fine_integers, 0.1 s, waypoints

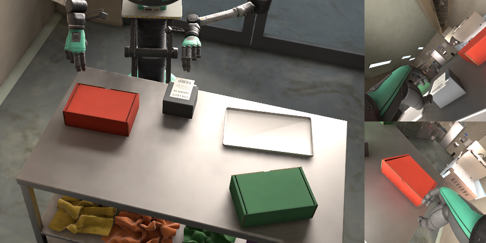R 565 -262 128, 0 1 -100, 100 0 0, 34, tips 15 23 124, 23 72 126, 6 72 125, -10 40 66, -22 39 60. L 553 150 111, 74 4 -67, -67 16 -72, 31, tips 15 -24 124, 24 -70 125, 6 -70 125, -10 -40 66, -21 -39 60. Base. Camera 2115 25 1474, -68 5 -73, 2 100 5
56476,-26211,12821,-22176,-22223,-127,3411,1482,2260,12412,2328,7151,12554,587,7191,12525,-966,4031,6598,-2157,3890,5974,55301,15038,11063,-15744,18176,-6491,3138,1462,-2356,12393,2371,-7003,12508,606,-6987,12505,-983,-3999,6593,-2135,-3926,5951,0,0,0

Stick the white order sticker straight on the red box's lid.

56448,-26232,12837,-22088,-22252,-151,3357,1478,2250,12411,2363,7184,12498,585,7217,12469,-958,4007,6566,-2113,3918,5914,57894,14289,8371,-15370,17716,-7112,3137,1473,-2327,12398,2324,-6902,12448,614,-6909,12410,-973,-4002,6499,-2102,-3931,5841,-55,47,0
